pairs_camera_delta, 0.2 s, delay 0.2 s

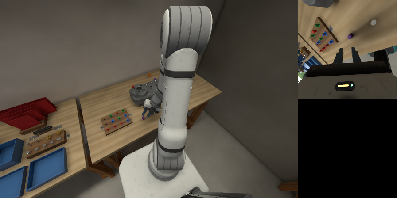R -21 108 736, -45 64 63, 89 35 28, 26. Base. Head -26 49. Camera 725, 0 -65 -76

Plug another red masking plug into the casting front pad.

position x=-95 y=+22 z=-24 rotation rx=-13.3 ry=+5.2 rz=-3.8 | base forward=+0 left=+0 turn_left=+0.0
